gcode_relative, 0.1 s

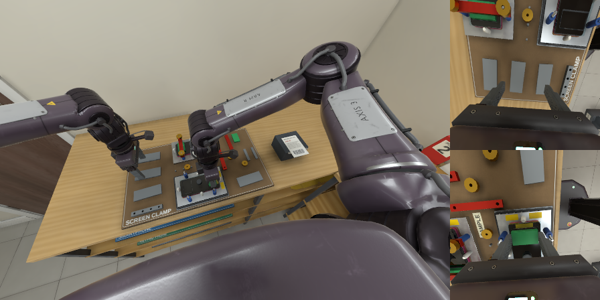R 399 -40 69, 0 0 -100, -100 0 0, 55. L 496 211 119, 0 -1 -100, -100 0 0, 83. Base. Camera 127 -19 626, 57 -16 -81, -27 -96 0

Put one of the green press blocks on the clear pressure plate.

T1 G91 G1 X-0.1 Y-0.1 Z-1.2 A0.0 B0.0 C0.0 S45.0
